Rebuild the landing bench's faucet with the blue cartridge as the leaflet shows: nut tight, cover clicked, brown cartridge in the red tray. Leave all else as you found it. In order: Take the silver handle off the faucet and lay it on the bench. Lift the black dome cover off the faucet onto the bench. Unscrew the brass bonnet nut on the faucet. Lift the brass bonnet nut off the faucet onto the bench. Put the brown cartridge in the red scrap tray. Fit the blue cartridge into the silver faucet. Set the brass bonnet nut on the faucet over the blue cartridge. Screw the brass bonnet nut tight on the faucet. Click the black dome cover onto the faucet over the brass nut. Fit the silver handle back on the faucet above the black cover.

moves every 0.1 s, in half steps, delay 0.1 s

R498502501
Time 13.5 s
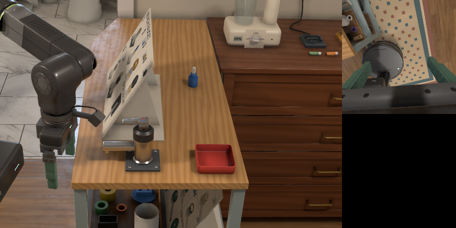C533 R445702497500600500483500401110e386611560

B499503500
B498512500
B496525500
B494537500
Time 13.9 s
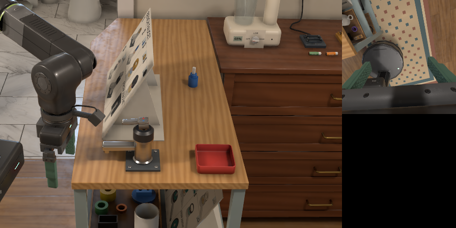C533 R445703502500600500483500401110e386611565

B492547500
B491555500
B490561500
B489564500
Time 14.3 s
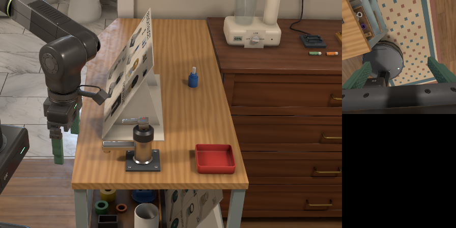C533 R446702522500600500483500401110e386611581

B489564500
B489563500
B491558500
B493551500
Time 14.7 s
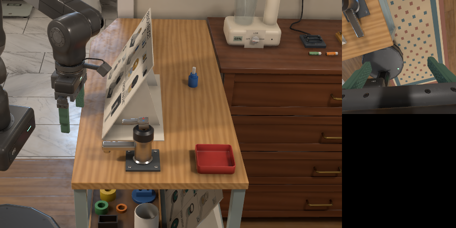C533 R446703551500600500483499401110e387612608

B493542500
B494531500
B496519500
hold
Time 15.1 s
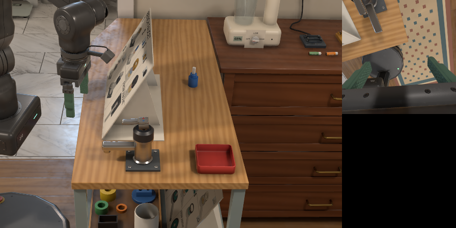C533 R445702567500600500483500401110e388612626

hold
R502504496500500500460 B500500500
R519506505500496500460
R542508515500494500460
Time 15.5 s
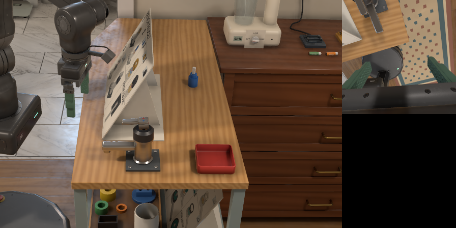C533 R447703567500600500484500401110e389612627

R570514521500490500500
R588518524500488500460
R596522528502486499476
R599522528502486499500
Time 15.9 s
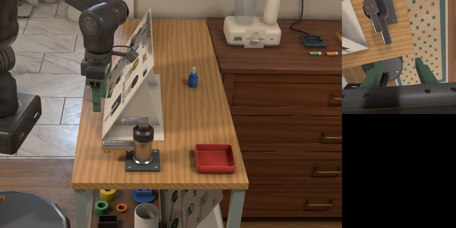C533 R465706573500600500492500400052e399615625

R596520528502486499500
R592518526499486498500
R572514519499488498500
R550510514502492499500
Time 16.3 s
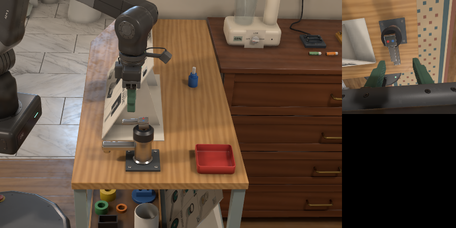C533 R484710579499600500502500400052e412621624

R525506506
hold
hold
hold
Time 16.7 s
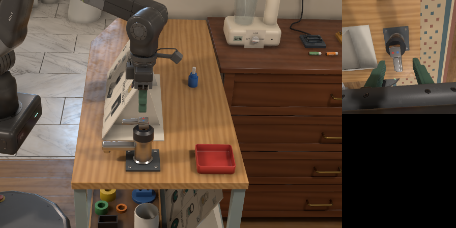C533 R487710580500600500504500400052e414622624

hold
hold
R496502495
hold
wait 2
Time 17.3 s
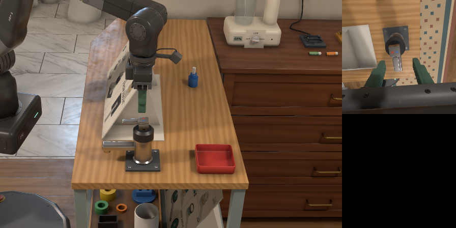C533 R487710579500600500504500400052e414622624

R501520502
R502538506499498498500
R505554509
R505558509
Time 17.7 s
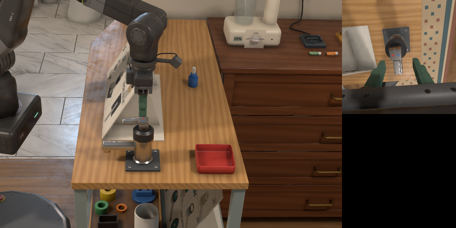C533 R488717581500600500505500400052e416623624

R503554508
R500542503
R497534500
R499530498
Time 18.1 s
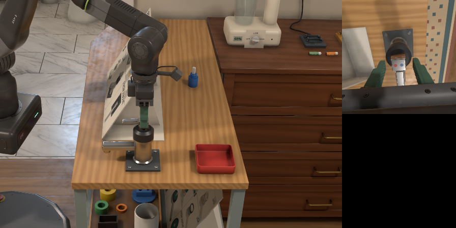C533 R488726582500600500505500400052e419625623

R499518498
R499506498
hold
R498500497500500500460
R498500497500500500460
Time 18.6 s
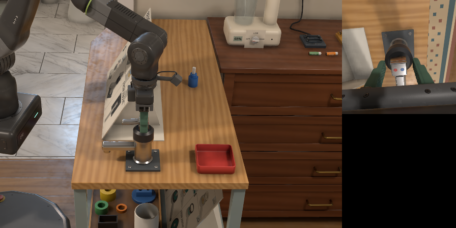C533 R488729582500600500505500400052e420626623

R499500498500500500460
R499502498
R499502498500500500460
R498502497500500500471
hold
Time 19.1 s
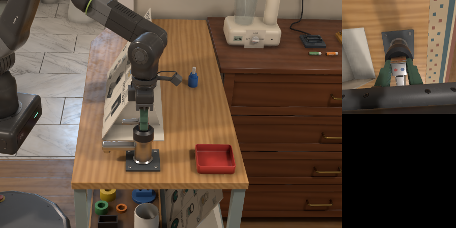C533 R489729582500600500505500400027e420626623

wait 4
R499476498
R502452496500502500500
R518444488500516500500
R541456478500532500500
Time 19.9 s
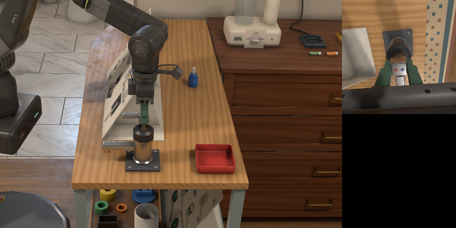C533 R490721581500600500500500400027e419625624

R565482466500544500500
R580510459502550499500
R577546459502552499500
R565572466500552500500
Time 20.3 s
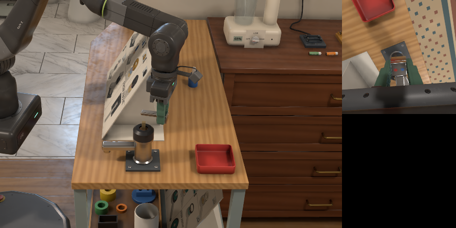C533 R505722574500600500465500406027e431635618

R548588474499554498500
R535598483499554498500
R520604487500552497500
R514604492500550497500
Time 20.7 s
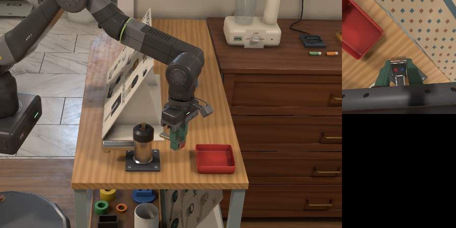C533 R514742570500600500432500427027e442647613

R506588495499544498500
R502568499500532500500
R499546498500518500500
R498532497
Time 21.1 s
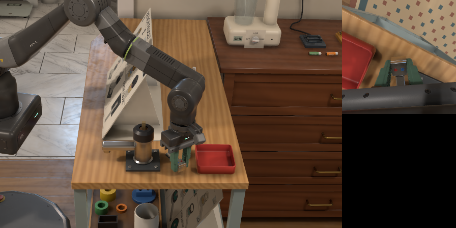C533 R515757569500600500416500446027e447654611

R499516498
hold
R499502498
hold
R498502497500500500517
hold
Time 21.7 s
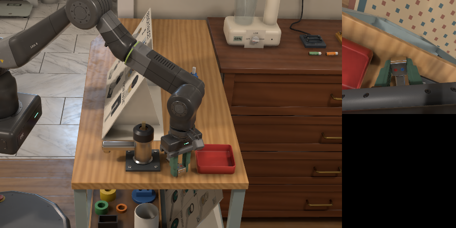C533 R515759569500600500416500446027e448655611

hold
hold
R499498498
R499480498
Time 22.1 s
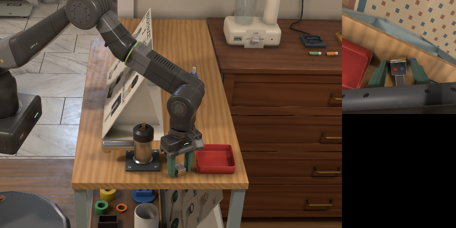C533 R515760569500600500416500446044e448655611

R497458500502496499500
R488436504502478499500
R476422509500456500535
R460416517500440500500
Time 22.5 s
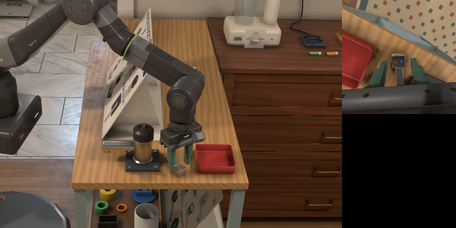C533 R514749570501600500422501437044e443648613

R447416524500434500500
R436420528500432500500
R430428530498432501500
R428444532500436503500
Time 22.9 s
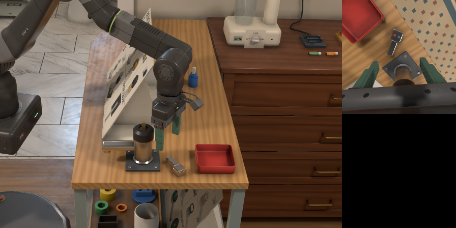C533 R502731575501600500461500408079e429633619

R434462530501444502500
R449492523501454502500
R464518513500464500500
R482540507500480500500
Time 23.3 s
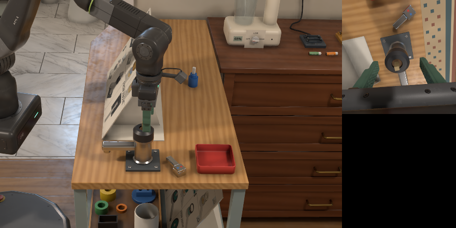C533 R490726581501600500499500400079e420626623

R493548501
R499548498
R498542497501500502460
R498526497500500500460
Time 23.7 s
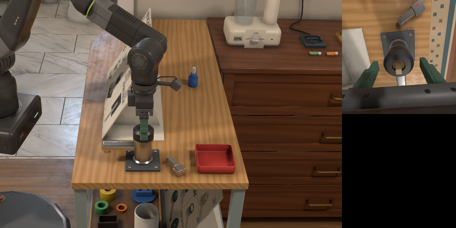C533 R489735582500600500505500400079e423628622

R499510498500500500460
R497502500
R498502497500500500460
R498500497500500500490
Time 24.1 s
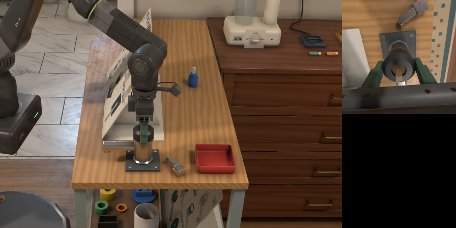C533 R488737582500600500505500400058e424628622

R499500498500500500490
R499500498500500500490
hold
hold
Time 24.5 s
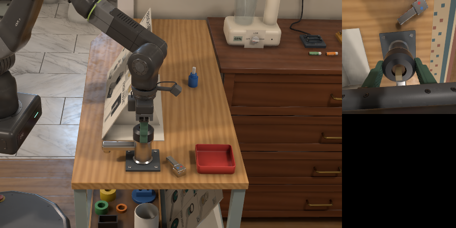C533 R488737582500600500505500400058e424628622

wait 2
R499488498
R499472498
R498462497
R498458497
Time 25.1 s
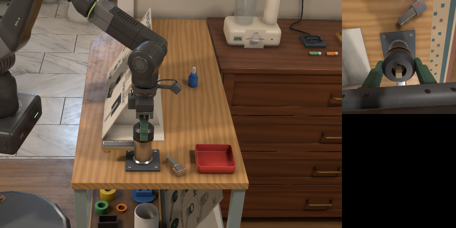C533 R489733582500600500505500400058e421627623

R498458497
R496462495
R484472480
R464488462
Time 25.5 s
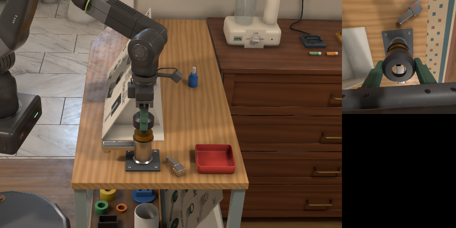C533 R488724581500600500505500400058e418624623

R445514444
R432534434
R426550436
R425560445
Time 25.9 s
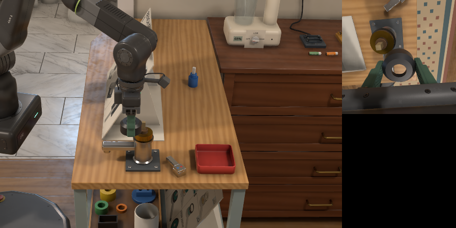C533 R476728570500600500505500400058e414624617

R425570460
R427578476
R433584502
R442582523
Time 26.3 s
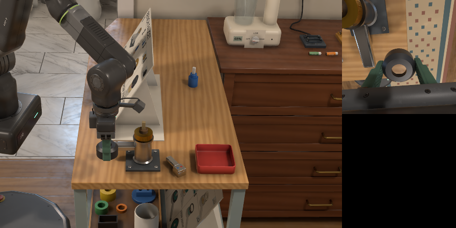C533 R461743563500600500505500400058e414626611

R456566535
R472550535
R486538521
R495530507
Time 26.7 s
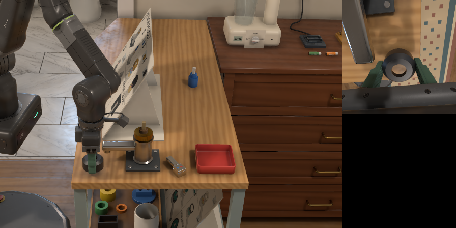C533 R453755569500600499505499400058e415626611

R497518500
hold
hold
hold
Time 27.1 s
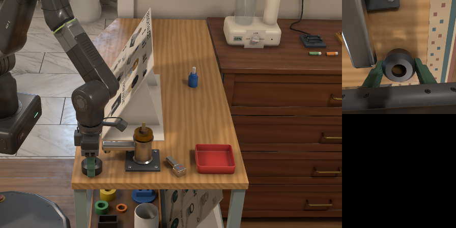C533 R453759570500600500505500400058e417628610

R500502497500500500517
hold
hold
hold
hold
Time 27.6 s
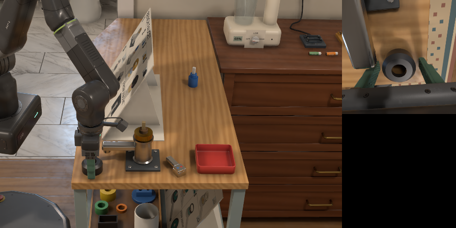C533 R453759570500600500505500400075e417628610

hold
R499492498
R499472498
R495458509502506499500
R492456529502520499500
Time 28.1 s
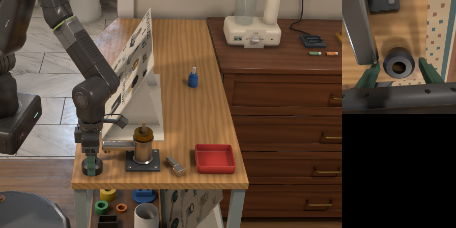C533 R453754571500600500503500400075e414625613

R500454548500536500500
R518448558500548500500
R541442552500556500496
R563440534502558499500
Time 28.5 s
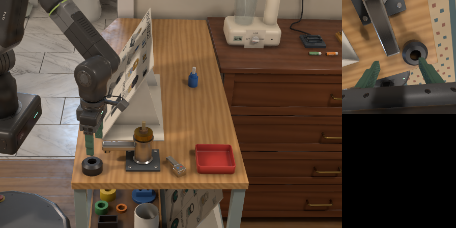C533 R457742582500600499470499404075e408619623

R578442517503560500500
R585446504503562500500
R587454494500560500500
R588462489500558500500
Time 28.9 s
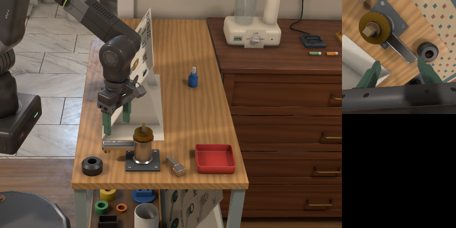C533 R472732585500600500436500423071e410620625

R578474486502550499500
R560494485500540497500
R537516489499526498500
R515536493500512500500
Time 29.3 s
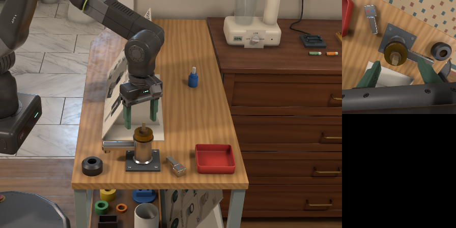C533 R487728582500600500414500449071e418624624

R502546496
R498544497
R499532498500500497460
R499516498499500498460
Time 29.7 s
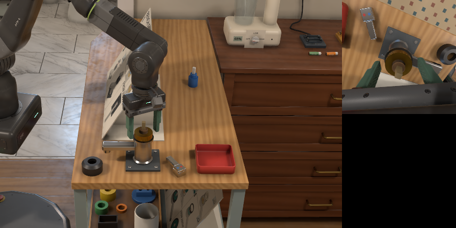C533 R489736582500600500413500451071e423628622

R496506498500500500460
hold
R499502498500500500460
R498500497500500500460
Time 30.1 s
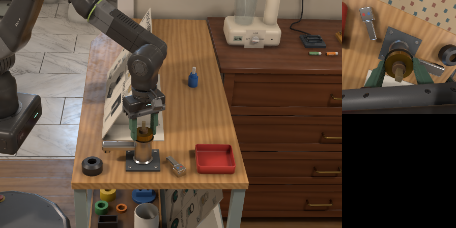C533 R489737582500600500413500452051e424628622

R498500497500500500490
R498500497500500500490
R498500497500500500490
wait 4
R498500497500462500500
R498500497500424500500
R498500497500400500500
R498500497500390500500
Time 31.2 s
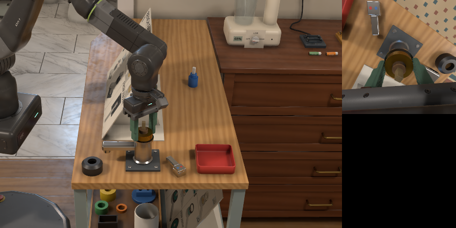C533 R489737582500600500428500430051e424628622

R498500497500386500500
R498500497500386500500
R498500497500384500500
R498500497500384500500
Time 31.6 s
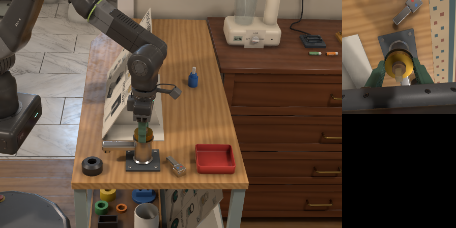C533 R489737582500600500512500401051e424628621

R498500497500384500500
R498500497499384498500
R498500497499384498500
R498500497499386498500
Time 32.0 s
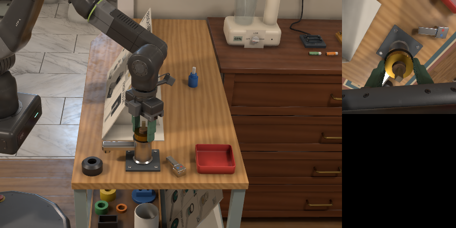C533 R489737582500600501582500443051e424628621

R498500497497386500500
R498500497499384498500
R498500497499384498500
R498500497499388498500
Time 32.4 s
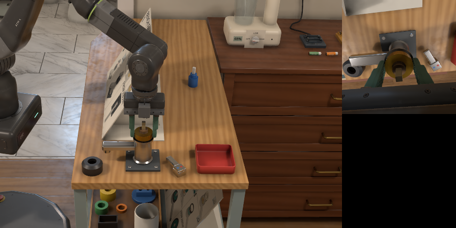C533 R489737582500600500597500524051e424628622

R498500497499404498500
R498500497500426500511
R498500497500458500500
R498500497500484500500
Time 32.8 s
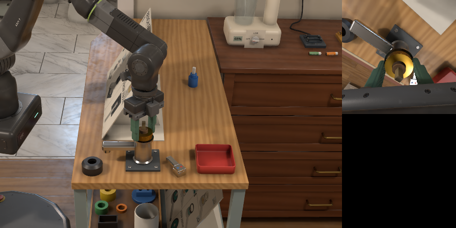C533 R489737582500600500564500576051e424628622

hold
hold
hold
R499502498500506500500
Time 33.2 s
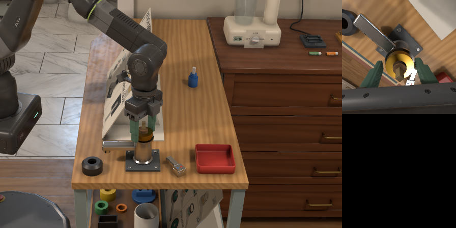C533 R488737582500600500562500578062e423628622

R499502498500538500500
R499502498502576499500
R499502498502602499500
R499502498500614500500
